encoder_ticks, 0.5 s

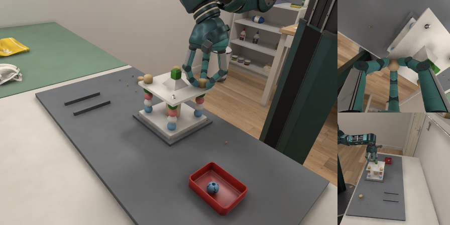R joints -35 13 93 42 -111 90, 330 261 153, 0 0 -100, 76 -65 0, 23, tips 0 -21 152, 16 9 152, -18 10 153. Torso joints 836. Base. Camera 426 835 429, -1 -83 -56, -100 -2 5
1645,2197,3104,2524,781,3067,23,0,-21,152,16,9,152,-18,10,153,836,0,0,2048

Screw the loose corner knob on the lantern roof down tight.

1625,2085,3248,2399,1105,3537,6,0,-8,147,2,1,143,-3,2,144,836,0,0,2048
